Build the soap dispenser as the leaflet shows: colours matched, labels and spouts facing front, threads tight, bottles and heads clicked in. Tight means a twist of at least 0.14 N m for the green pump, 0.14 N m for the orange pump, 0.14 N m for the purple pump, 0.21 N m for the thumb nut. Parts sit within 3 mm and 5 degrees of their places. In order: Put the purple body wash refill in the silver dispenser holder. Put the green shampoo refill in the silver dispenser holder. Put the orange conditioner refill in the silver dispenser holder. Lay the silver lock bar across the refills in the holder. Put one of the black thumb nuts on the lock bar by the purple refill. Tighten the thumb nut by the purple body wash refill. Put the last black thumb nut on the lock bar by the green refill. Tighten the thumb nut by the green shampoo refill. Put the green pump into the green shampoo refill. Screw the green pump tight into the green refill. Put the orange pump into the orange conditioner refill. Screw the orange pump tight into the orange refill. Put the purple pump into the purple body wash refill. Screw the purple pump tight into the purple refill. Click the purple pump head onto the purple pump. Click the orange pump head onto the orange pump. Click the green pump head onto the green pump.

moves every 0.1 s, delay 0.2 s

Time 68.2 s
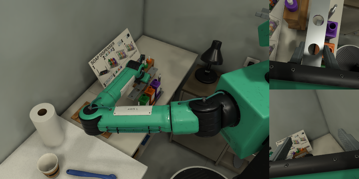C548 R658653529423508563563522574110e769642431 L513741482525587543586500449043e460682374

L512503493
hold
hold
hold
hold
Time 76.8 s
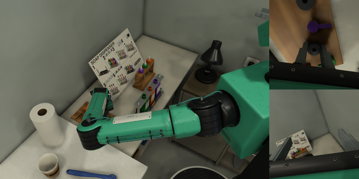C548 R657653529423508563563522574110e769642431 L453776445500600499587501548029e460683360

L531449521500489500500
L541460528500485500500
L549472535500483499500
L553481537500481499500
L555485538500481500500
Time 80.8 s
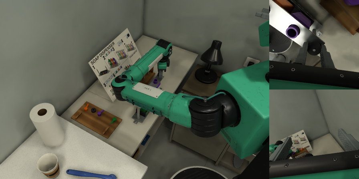C548 R658653529423508563563522574110e769642431 L536748505500600499501501600029e485692427

hold
hold
L500500499500524500500
L500500499500548500500
L500500499500559500500
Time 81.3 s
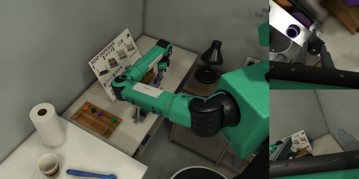C548 R658653529423508563563522574110e769642431 L536748505500600499513501599029e485692427

L500500499500560500500
L500500499500560500500
L500500499500560500500
L500500499500559500500
L500500499500559501500
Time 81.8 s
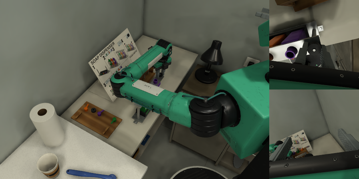C548 R658653529423508563563522574110e769642431 L536748505500600499593500536029e484687428

L500500499500560501500
L500499499500560500500
L500499499500560500500
L500500499500560501500
L500500499500560501500
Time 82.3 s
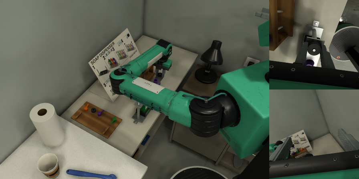C548 R658653529423508563563522574110e769642431 L536749505500600499577500436029e483683428

L500500499500559500500
L500500499500559500500
L500500499500559500500
L501500499500560500500
L501500499500557500500
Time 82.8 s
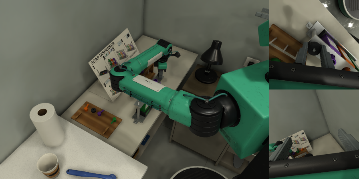C548 R658653529423508563563522574110e769642431 L536749505499600500480499402029e483680429

L501500499500544500500
L500500499500529500500
L500500499500522500500
L500500499500520500500
L500500499500519500500
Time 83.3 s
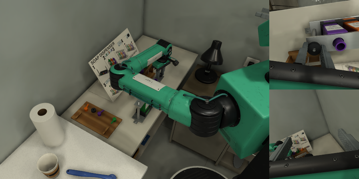C548 R658653529423508563563522574110e769642431 L536749505500600500420500439029e483678429

L500500499500522500500
L500500499500535500500
L500500499500550500500
L500500499500558501500
L500500499500556501500
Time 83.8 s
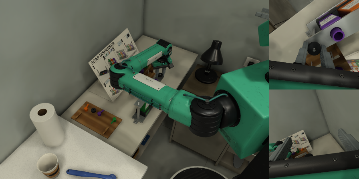C548 R658653529423508563563522574110e769642431 L536749505500600500400500492029e483677430

L500500499500535500500
L500500499500514500500
hold
hold
L500499499500500500500
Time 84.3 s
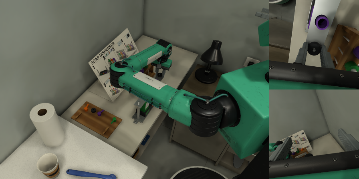C548 R658653529423508563563522574110e769642431 L536749505500600499410501544029e483675430

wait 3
L500499499500475501511
L500500499500450501500
L499500498500439500500
L499499498501439500500
L499499498501439500500
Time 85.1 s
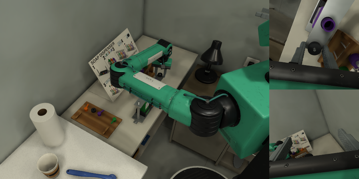C548 R658653529423508563563522574110e769642431 L536749505499600499400499502040e483677430

L499499498500439500500
L499499498500440499500
L500499499501440500500
L500500499500439500500
L499500499500439500500
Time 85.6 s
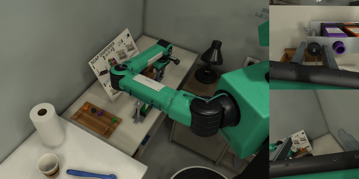C548 R658653529423508563563522574110e769642431 L536749505500600499452499412040e483680429

L499499499501440500500
L500499498501440500500e501504500
L500499498500439499500
L499499499500439500500
L499499499500440500500
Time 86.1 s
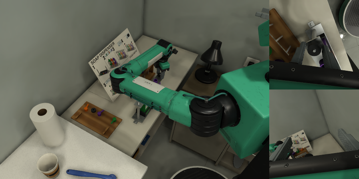C548 R658653529423508563563522574110e769642431 L536749505499600499556500417040e483683428

L500499499501440500500
L500500498501440500500
L500499498500439500500
L499499499500439500500
L500499499500440500500
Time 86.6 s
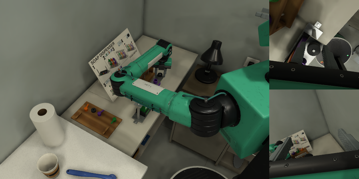C548 R658653529423508563563522574110e769642431 L536749505500600499599500512040e484688427

L500499499500440500500
L500499499501440500500
L499500498501439500500
L499499498500439500500
L500499499500440500500
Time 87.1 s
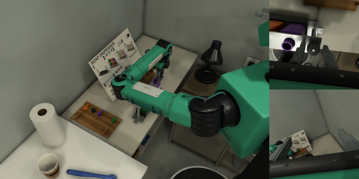C548 R658653529423508563563522574110e769642431 L536749505500600499535500594040e485693426

L500499499500448500460
L500500499500488500500
L499499499500532500500
L499499499500556500500
L499499499500561500500
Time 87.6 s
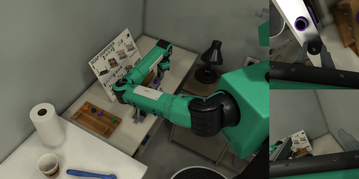C548 R658653529423508563563522574110e769642431 L536749505500600499473501596029e486696426

L499499499500561500500
L499499500500561500500
L499499500500561500500
L499499500500562501500
L499499500500562501500
